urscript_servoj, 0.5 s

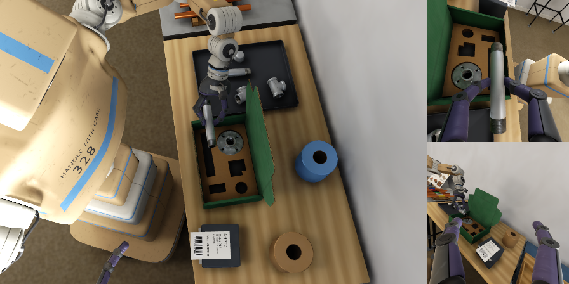R joints -31 47 53 141 -47 29 145, 306 -265 348, 57 82 -7, 80 -52 29, 126, tips 0 -74 146, 0 74 147. L joints 48 57 -47 115 -73 8 168, 329 198 132, 1 -64 -77, -87 -38 30, 19, tips 0 17 145, 0 -18 146. Torso joints 526. Base. Camera 446 -231 1181, -8 33 -94, 97 26 1
servoj([-0.5475, 0.8180, 0.9309, 2.4592, -0.8261, 0.5048, 2.5379]) # right
rq_move(0) # right
set_thumb([0.000, -0.074, 0.146]) # right
set_index([0.000, 0.074, 0.147]) # right
servoj([0.8328, 0.9987, -0.8183, 2.0130, -1.2689, 0.1379, 2.9362]) # left
rq_move(217) # left
set_thumb([0.000, 0.017, 0.145]) # left
set_index([0.000, -0.018, 0.146]) # left
set_torso([0.526])
set_base([0.000, 0.000, 0.0000])

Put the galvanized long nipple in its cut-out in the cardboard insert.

servoj([-0.5508, 0.8138, 0.9313, 2.4590, -0.8272, 0.5076, 2.5323]) # right
servoj([0.8313, 0.7586, -0.9852, 1.7495, -1.1898, 0.0503, 2.8540]) # left
rq_move(246) # left
set_thumb([0.000, -0.010, 0.130]) # left
set_index([0.000, 0.021, 0.122]) # left
set_torso([0.527])
set_base([0.000, 0.000, -0.0003])
